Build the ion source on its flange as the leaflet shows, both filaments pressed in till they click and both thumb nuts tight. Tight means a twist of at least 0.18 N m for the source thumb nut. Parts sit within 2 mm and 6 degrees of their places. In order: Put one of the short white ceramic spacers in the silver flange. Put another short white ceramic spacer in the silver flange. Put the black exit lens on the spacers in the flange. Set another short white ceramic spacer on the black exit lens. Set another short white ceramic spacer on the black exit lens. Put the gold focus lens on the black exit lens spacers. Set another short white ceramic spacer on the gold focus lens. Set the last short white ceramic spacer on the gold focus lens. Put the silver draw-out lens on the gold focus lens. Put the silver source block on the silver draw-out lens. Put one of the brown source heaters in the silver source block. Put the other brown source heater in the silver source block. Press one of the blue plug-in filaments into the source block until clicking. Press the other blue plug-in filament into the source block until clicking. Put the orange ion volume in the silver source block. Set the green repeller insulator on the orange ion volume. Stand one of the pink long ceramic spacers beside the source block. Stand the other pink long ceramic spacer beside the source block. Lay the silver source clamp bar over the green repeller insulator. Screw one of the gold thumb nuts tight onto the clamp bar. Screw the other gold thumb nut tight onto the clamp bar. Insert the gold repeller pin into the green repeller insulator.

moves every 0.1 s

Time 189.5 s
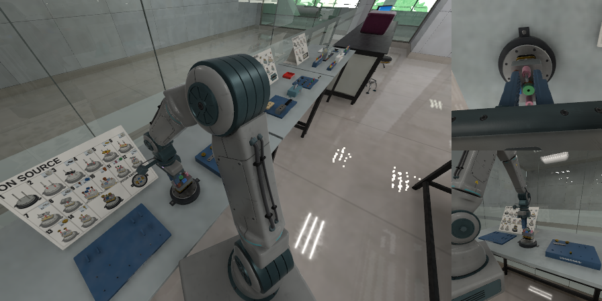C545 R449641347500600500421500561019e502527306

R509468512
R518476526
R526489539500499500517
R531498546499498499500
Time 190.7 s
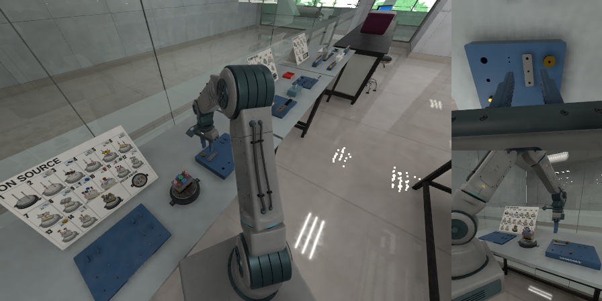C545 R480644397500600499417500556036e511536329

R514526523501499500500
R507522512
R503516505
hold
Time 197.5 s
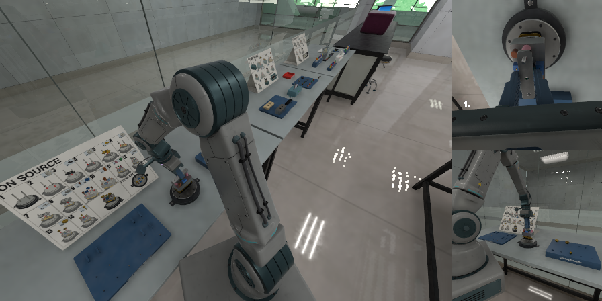C545 R453642353523597506423515562020e495530309

hold
hold
R499496500505499506500
R499494500510499511500
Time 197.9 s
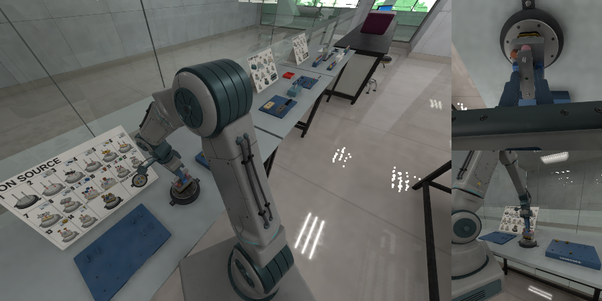C545 R454641353518598510422508562020e497529308

R499493500508499509500
hold
R499499501500500501500
hold
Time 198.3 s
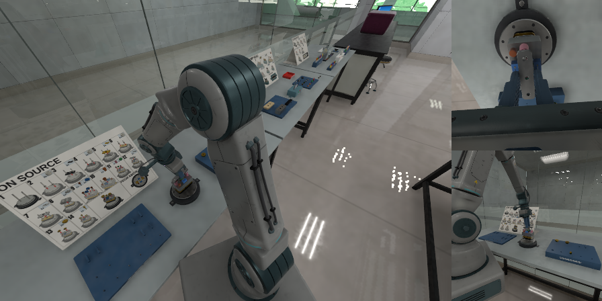C545 R453640353512598515422500562020e500526304

hold
hold
hold
R500501500496500503500
R500501500493500506500
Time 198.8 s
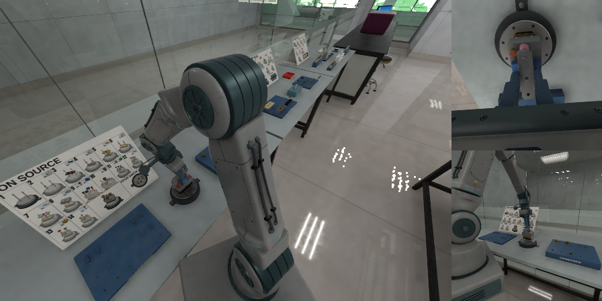C545 R453640353510599511422501562020e501526304

R500500501491500508500
R501500501492500508500
R501501500497499508500
R501503499503500509500
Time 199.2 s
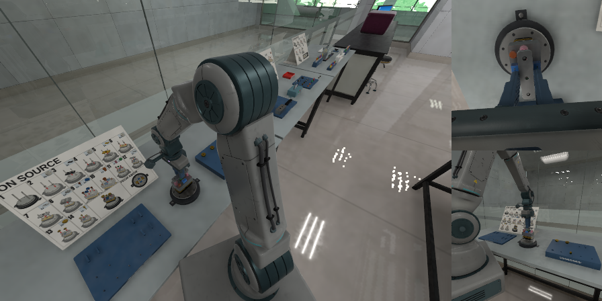C545 R453641353498600504421496561020e505526306

R501504499506500508500
R501504499506500506500
R501505500503500503500
R501504500
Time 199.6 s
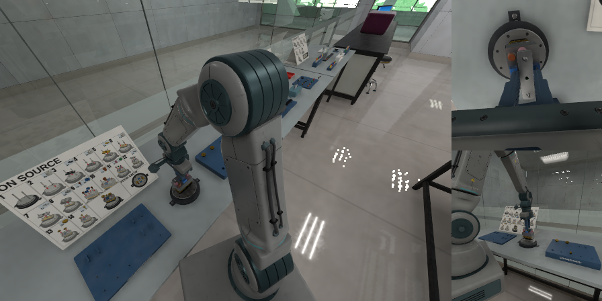C545 R453642353490599510422485561020e507524303

R501504500497500496500
R500504500494500492500
R500504500492500490500
R500502500495500493500
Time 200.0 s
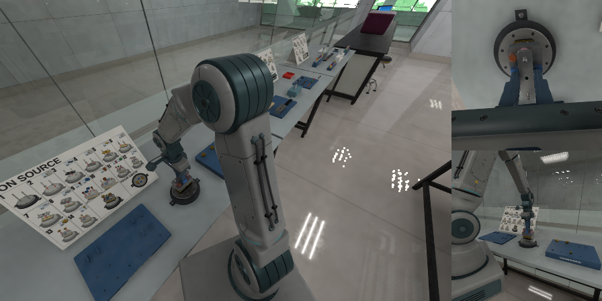C545 R454644353501600502421499562020e504527307

R500501500498500498500
hold
hold
R500501500500500500515
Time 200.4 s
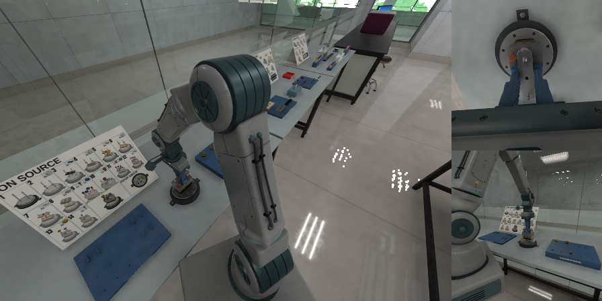C545 R453644353501600502421500562020e503527308

R500501500500500500505
hold
hold
R500499500
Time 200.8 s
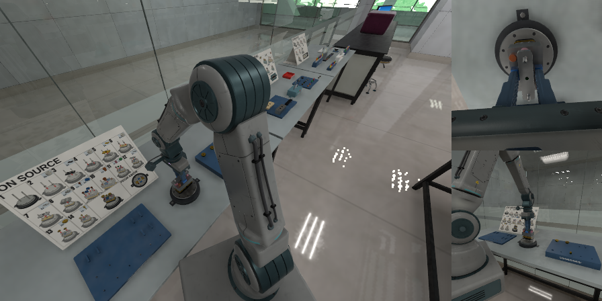C545 R453644353501600502421500562025e503527308

R500494500
R500487501
R502476506
R505470515
